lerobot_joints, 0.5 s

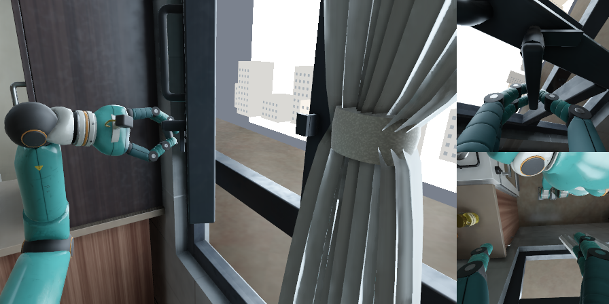R joints 33 140 36 107 -26 107 139, 262 -241 1243, 0 0 -100, 0 100 0, 126, tips 0 -75 146, 12 74 147, -12 74 147. L joints 39 83 67 121 -104 101 -133, 376 471 1337, 98 6 -20, -16 -37 -92, 7, tips 0 15 144, 12 -7 146, -12 -11 146. Torso joints 423. Camera 149 -112 1504, 51 80 -31, 85 -53 2
{"right_j1.pos": 32.5, "right_j2.pos": 139.8, "right_j3.pos": 35.7, "right_j4.pos": 106.5, "right_j5.pos": -26.3, "right_j6.pos": 106.7, "right_j7.pos": 138.7, "right_grip.pos": 100, "right_thumb_x.pos": 0.0, "right_thumb_y.pos": -74.9, "right_thumb_z.pos": 145.6, "right_index_x.pos": 11.5, "right_index_y.pos": 73.6, "right_index_z.pos": 146.7, "right_middle_x.pos": -11.5, "right_middle_y.pos": 73.6, "right_middle_z.pos": 146.7, "left_j1.pos": 39.0, "left_j2.pos": 83.2, "left_j3.pos": 66.6, "left_j4.pos": 121.4, "left_j5.pos": -104.2, "left_j6.pos": 101.4, "left_j7.pos": -133.4, "left_grip.pos": 5, "left_thumb_x.pos": 0.0, "left_thumb_y.pos": 14.7, "left_thumb_z.pos": 144.4, "left_index_x.pos": 11.5, "left_index_y.pos": -6.9, "left_index_z.pos": 145.8, "left_middle_x.pos": -11.5, "left_middle_y.pos": -11.2, "left_middle_z.pos": 145.6, "t1.pos": 422.8}

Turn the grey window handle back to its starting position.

{"right_j1.pos": 32.4, "right_j2.pos": 139.6, "right_j3.pos": 35.5, "right_j4.pos": 106.8, "right_j5.pos": -26.5, "right_j6.pos": 106.4, "right_j7.pos": 138.6, "right_grip.pos": 100, "right_thumb_x.pos": 0.0, "right_thumb_y.pos": -74.9, "right_thumb_z.pos": 145.6, "right_index_x.pos": 11.5, "right_index_y.pos": 73.6, "right_index_z.pos": 146.8, "right_middle_x.pos": -11.5, "right_middle_y.pos": 73.6, "right_middle_z.pos": 146.8, "left_j1.pos": 35.1, "left_j2.pos": 86.1, "left_j3.pos": 68.2, "left_j4.pos": 117.3, "left_j5.pos": -93.4, "left_j6.pos": 104.4, "left_j7.pos": -112.6, "left_grip.pos": 0, "left_thumb_x.pos": 0.0, "left_thumb_y.pos": -14.2, "left_thumb_z.pos": 128.5, "left_index_x.pos": 11.5, "left_index_y.pos": 14.8, "left_index_z.pos": 133.6, "left_middle_x.pos": -11.5, "left_middle_y.pos": 13.7, "left_middle_z.pos": 132.7, "t1.pos": 424.3}
